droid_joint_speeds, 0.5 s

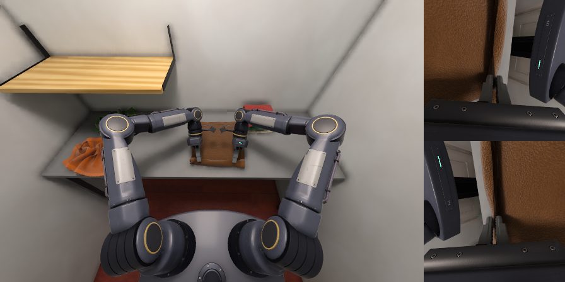R joints 20 61 43 83 -32 90 -47, 414 -115 841, -60 16 -79, 79 -4 -61, 5. L joints 13 66 45 78 -34 93 -45, 420 65 841, -61 -11 -79, -79 4 61, 6. Torso joints 461. Base. Head 0 52. Camera 49 0 1467, 61 0 -79, 0 -100 0

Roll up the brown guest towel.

[-0.10, 0.31, -0.09, -0.50, 0.13, 0.43, -0.09, 0.94, -0.10, 0.30, -0.08, -0.53, 0.14, 0.43, -0.12, 1.00, 0.000, 0.000, 0.000, 0.000, 0.00, 0.00]
